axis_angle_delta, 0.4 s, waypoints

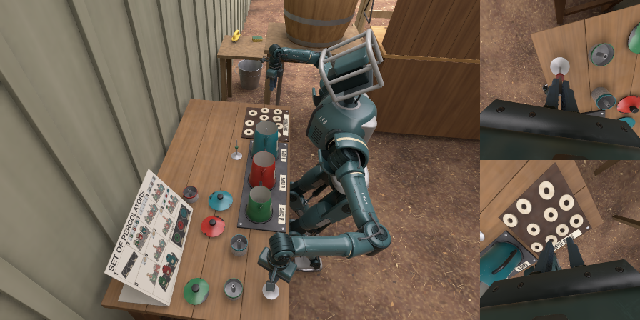R 329 -430 221, -1 0 -100, -39 -92 1, 26. L 279 627 157, 1 1 -100, 89 -45 0, 7. Base. Camera 347 1012 1103, 8 -69 -72, -99 -12 0

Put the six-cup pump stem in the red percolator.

right position: 0.0 0.0 0.0
left position: 1.7 -13.3 6.7; rotation: -0.01 0.04 -1.00 6.9; gripper: 0.0
base: 0.0 0.0 0.0
